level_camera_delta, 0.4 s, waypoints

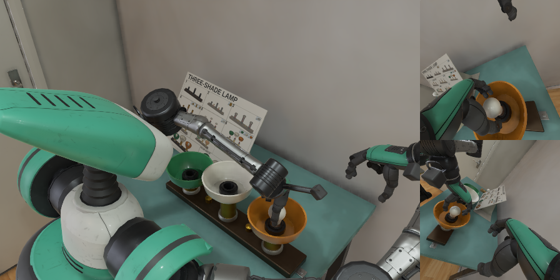R 359 550 600, -9 99 11, -56 -14 82, 70, tips 15 5 124, 23 90 125, 6 89 125, -10 40 66, -21 39 60. L 164 658 624, 1 100 0, -35 0 -94, 59, tips 15 -10 125, 24 -83 125, 7 -84 125, -10 -40 66, -21 -39 60. Base. Camera 823, -1 57 82, 100 1 0

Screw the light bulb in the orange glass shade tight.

R499499500500500500499t500500500m500500500l500500500 L498501499500496501501t500500500i500500500m500500500r500500500l501499500 B500500500
